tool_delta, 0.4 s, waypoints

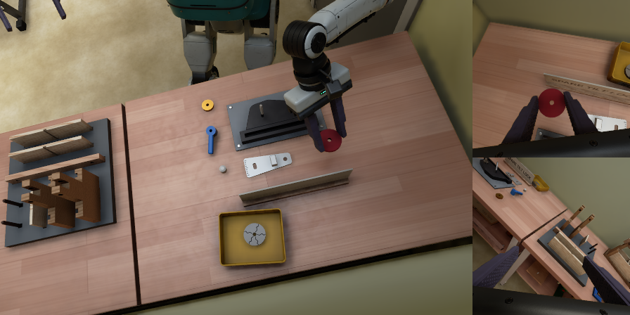R -639 632 654, 31 54 -78, -71 -42 -57, 128. L 113 728 299, 24 90 -37, -84 0 -54, 50. Base. Camera 867, -14 93 34, 99 14 0

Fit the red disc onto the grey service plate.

R500500500 L360556438476499548490 B500500500
